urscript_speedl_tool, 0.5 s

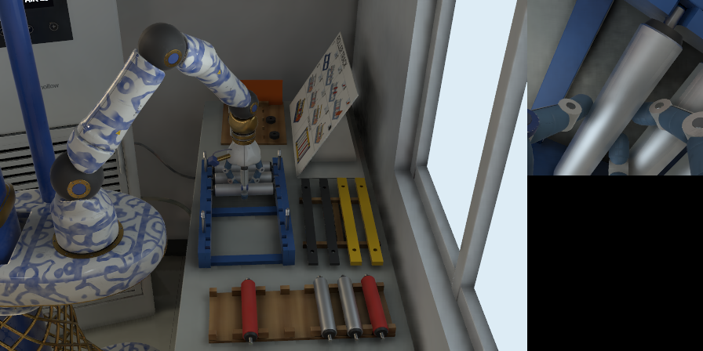R -47 1028 1429, -1 100 0, -6 0 100, 33, tips 0 -30 147, 17 14 145, -16 14 145. Base. Camera 1071, 0 57 82, 100 0 0

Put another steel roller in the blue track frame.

speedl(in_tool([0.000, 0.000, 0.000, 0.00, 0.00, 0.00]), a=5)
rq_move(177)
set_thumb([0.000, -0.015, -0.001])
set_index([0.014, 0.006, 0.000])
set_middle([-0.013, 0.006, 0.000])
set_base([0.000, 0.000, 0.000])
